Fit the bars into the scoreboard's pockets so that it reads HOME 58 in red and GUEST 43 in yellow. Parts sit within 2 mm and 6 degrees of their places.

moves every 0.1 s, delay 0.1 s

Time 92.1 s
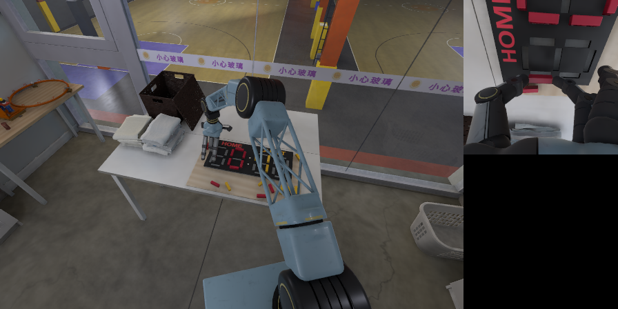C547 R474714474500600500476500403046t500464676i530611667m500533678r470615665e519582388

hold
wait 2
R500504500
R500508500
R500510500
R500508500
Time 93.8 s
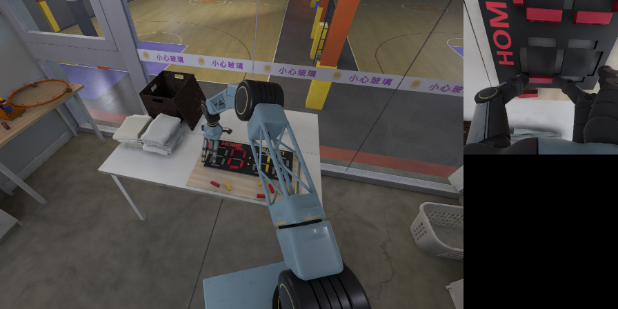C547 R474718474500600500476500403046t500464676i530611667m500533678r470615666e518585389

Rt500499500r500501499
Rt500499500m500502500
Rt500498500r500499501
Ri500506496m500503500r500504497
Rt500498500i500510493r500507495
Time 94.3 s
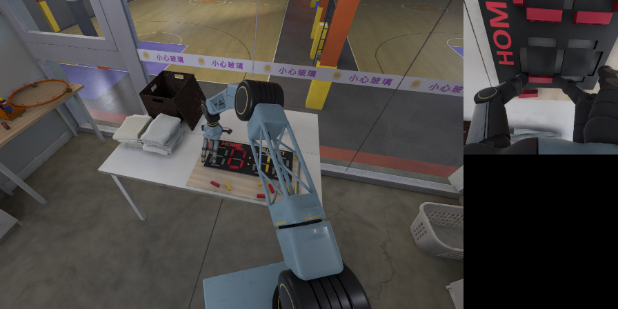C547 R474718474500600500476500403049t500463676i530611667m500535678r470615665e518585389

hold
hold
R500497500t500498500i500503497m500502500r500503497
R500492500i500503497
R495488504500498500500t500498500i500503497r500504496
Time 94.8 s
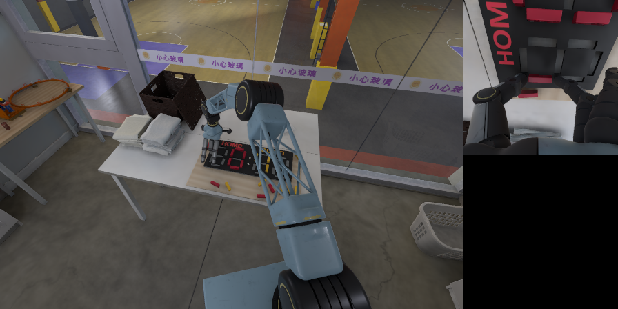C547 R474718474500600500476500403053t500461676i530621660m500537678r470621661e518585388

R487485512500495500500i500503498
R480488519500494500500
R477494522500493500500
R481501518500494500500
R489505511
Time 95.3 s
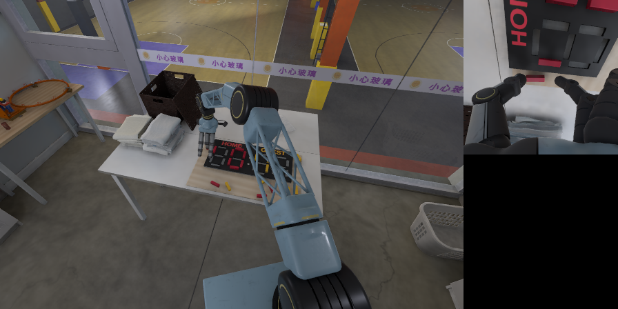C547 R467712482500600500484500401056t500459676i530625657m500539678r470620661e514592390

R496504504
R499503501
hold
hold
hold
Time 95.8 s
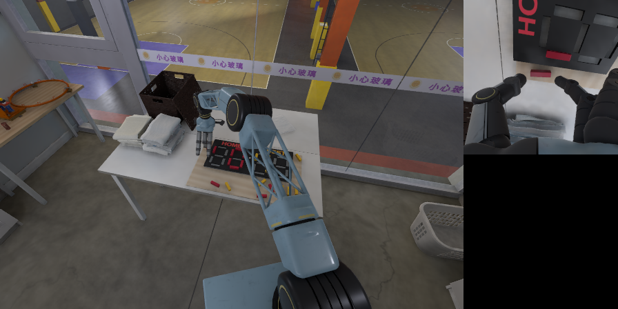C547 R464714484500600500487500401056t500459676i530625657m500539678r470620661e512598390

hold
R500505500
R500510500
R500513500
R500513500
R500511500500499500500
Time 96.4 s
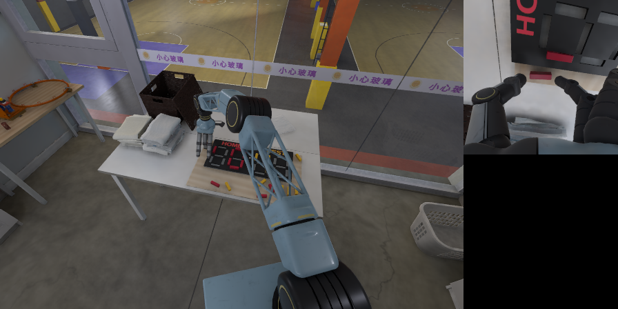C547 R464717484500600500487500401056t500459676i530625657m500539678r470620661e512600391

R500507500
R500503500
hold
Rt500502500m500498500
Rt500505500m500495500
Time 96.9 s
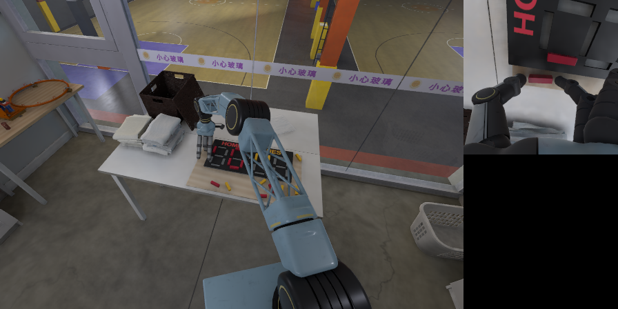C547 R464721484500600500488500401056t500459676i530625657m500539678r470620661e511602391

R500500500m500495500
Rt500505500m500495500
Rt500505500m500495500
Rt500501500m500498500
Rt500502499i500498502m500495498r500503498
Ri500496504r500500499
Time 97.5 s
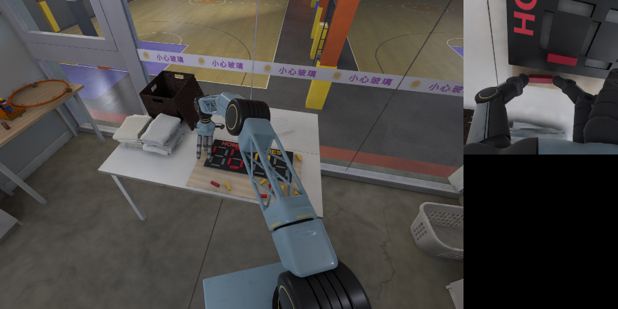C547 R464721485500600500488500401047t500464676i530624657m500534679r470620661e511602391

Rt500504499i500494505m500494498r500498501
Rm500495499r500495504
Ri500496503r500494505
Ri500496503r500493505
Ri500495503
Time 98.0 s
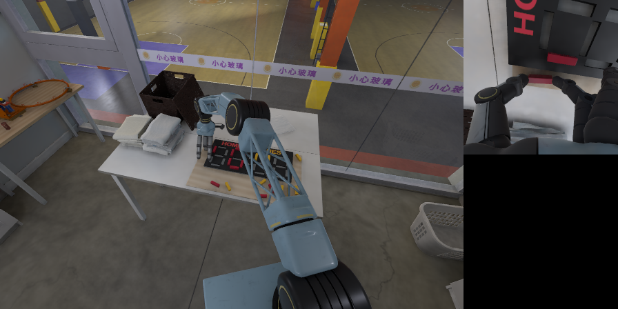C547 R464721485500600500488500401046t500464676i530617663m500533678r470615665e511602391

R500499500
R500492500i500495503r500499501
R501484498
R506478492500501500500
R512476484500502500500e509460492
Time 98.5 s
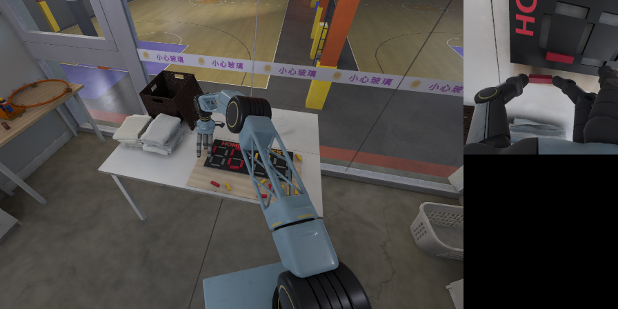C547 R464717484500600500487500401046t500464676i530611667m500533678r470611667e512600391

R519482474500502500500
R524489468500503500500
R527496466499503500500
R527498465499503500500
R526501465499503500500
